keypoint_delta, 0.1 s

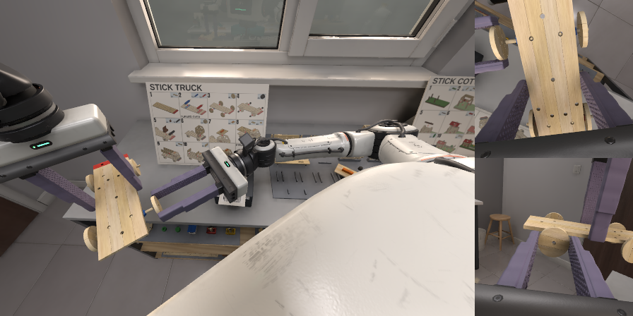R -150 299 141, -84 0 -54, -54 0 84, 43. L -246 283 156, 1 100 0, -84 0 -54, 72. Base. Head -33 49. Camera 499, 0 75 66, 100 0 0

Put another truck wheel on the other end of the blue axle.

R499501500495500509505500492 L500500500508499505492499495 B500500500
